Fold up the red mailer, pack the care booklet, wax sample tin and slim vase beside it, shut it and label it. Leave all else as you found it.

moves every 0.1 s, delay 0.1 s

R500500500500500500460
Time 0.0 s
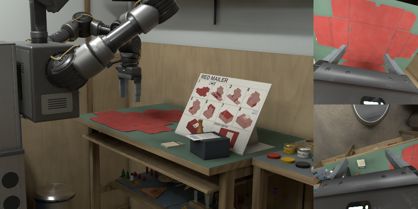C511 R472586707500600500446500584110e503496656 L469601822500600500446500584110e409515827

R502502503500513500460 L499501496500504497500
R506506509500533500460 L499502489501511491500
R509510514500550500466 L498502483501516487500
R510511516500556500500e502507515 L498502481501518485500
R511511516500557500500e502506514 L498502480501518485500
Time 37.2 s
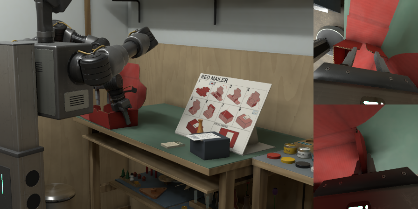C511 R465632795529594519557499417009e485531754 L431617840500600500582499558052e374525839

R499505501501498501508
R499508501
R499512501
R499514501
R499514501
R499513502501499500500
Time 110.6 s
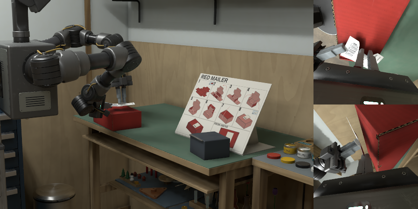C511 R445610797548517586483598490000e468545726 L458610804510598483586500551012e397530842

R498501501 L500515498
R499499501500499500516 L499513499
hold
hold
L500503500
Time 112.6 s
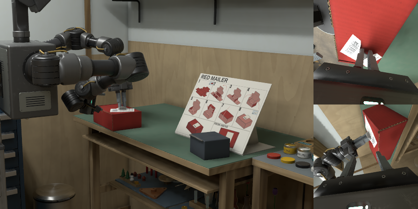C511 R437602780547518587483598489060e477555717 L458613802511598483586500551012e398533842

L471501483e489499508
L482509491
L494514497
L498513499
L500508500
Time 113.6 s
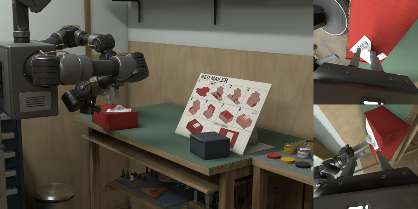C511 R437602780547518587482598489060e477555717 L448609800511598483586499551029e391530847

R499499499 L494465527e479469501
hold
hold
hold
hold
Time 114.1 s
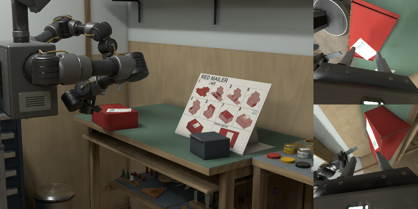C511 R437602780547518587483598489060e477555717 L446595810511598482586499551060e383518848

hold
hold
hold
hold
R500518505499504500476 L508503496500504500484
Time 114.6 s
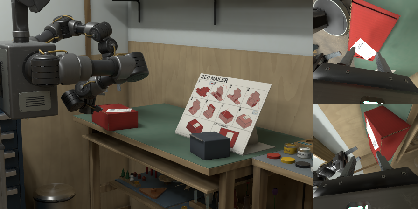C511 R437602780547518587483598489060e477555717 L446595810511598483586499551060e383518848

R499534509498508500500e486531513 L516507492500509500500
R502537510498507500500 L522510489500512500500
R508526508 L523511489500512501500
R512513506 L522510488500512501500
R513505506 L521509487500512500500
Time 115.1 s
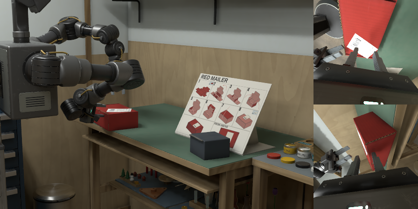C511 R438613783553519582482598489036e473563721 L453598807508598481592500540044e391520843

R514501506 L521509488500512499500
R515500507 L521510489500512500500
R515500508 L522511490500512500500
R514500507 L521509490500511500500
R510500504 L514506493500508499500
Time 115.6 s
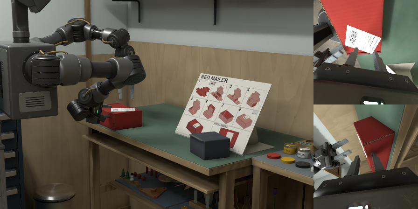C511 R444615786553519582482598489036e474558721 L463603801504598480598501521044e402522834

R504499502 L506502496
hold
hold
hold
L499517500500501501500
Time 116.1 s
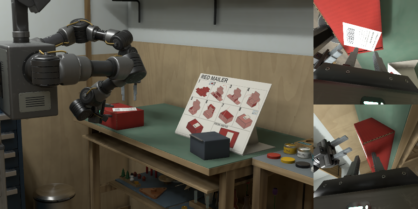C511 R447614788553519582482598489036e474556720 L467605800503598479599500514044e406523831

L497533501500502501500
L497536502500502500500
L499524502e502512503
L500511500
L499506499500499500500
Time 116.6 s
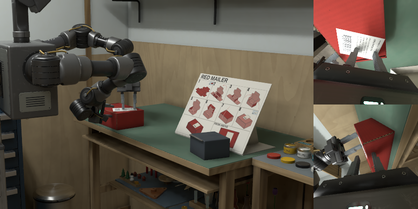C511 R447614788553520582482598489036e474556720 L466615800503598479599500511043e407529832

L497506495500493501500
L494506492499487501500
L492506488499482501500
L491506487499481501500
L491506486499481501500
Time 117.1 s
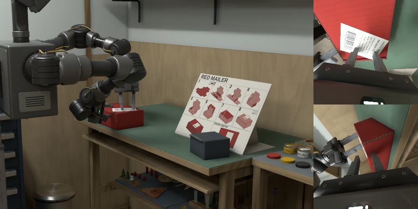C511 R446614787553520582482598488036e474556720 L464615798506598481596499528044e405530834

L491505486499481501500
L491505486498481501500
L492505487498482501500
L494505490498488501500
L497503494
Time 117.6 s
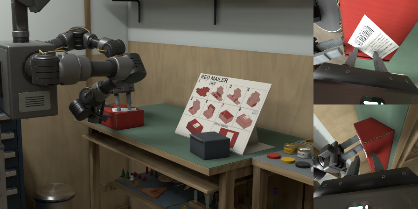C511 R446614787553520582482598488036e474557720 L461615793512598484584499555044e403532837

L499494497
L500484498
L501474499e495479498
L500472500500499500500e495480498
L499480500e497486498
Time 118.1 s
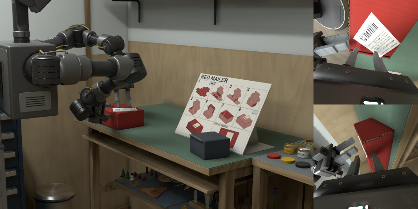C511 R447614788553520582482598489036e474556720 L460609792512598483582500557044e402529837

hold
hold
hold
hold
R497492496500500500476 L505499503503519499540
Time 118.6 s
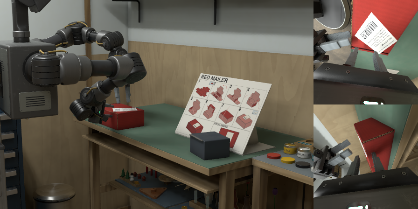C511 R447614788553519582482598489036e474556720 L460606792512598483582500558044e402526836

R495486493499500500500 L509498507506536497540
R501486494493501500500e522529467 L512498508507542496540
R509491498486501501500e528561447 L510499507506537497540
R516493501482501501500e518595436 L509500507506533498529
R518493501481501501500e491611443 L509500507506532498500
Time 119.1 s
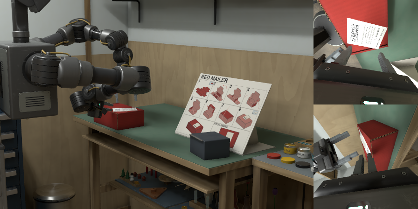C511 R447610786554530579481595477012e481567710 L464605795508599486599494508085e405522832

R519494501481501500500e463609462 L508501506506532497500
R519495501481501500500e447590483 L508500507505533497500
R523501506486501499500e459553496 L509502508505538498500
R528507513493501499500e484518498 L511504510505544499500
R525510513e503498497 L513507510506549500500
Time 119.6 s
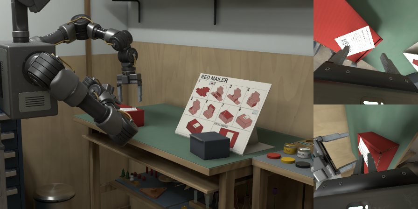C511 R457608788555551566479585451012e466614693 L468606798505600491588492453092e408518825

R515509507500500500500e508494496 L514508510506551500500
R504507501e508495496 L514508510506552500500
R499506500e506496497 L513507511505551500500e514503479
R498504500 L509505508504537500500e510505487
L505504505502519500500e505505495
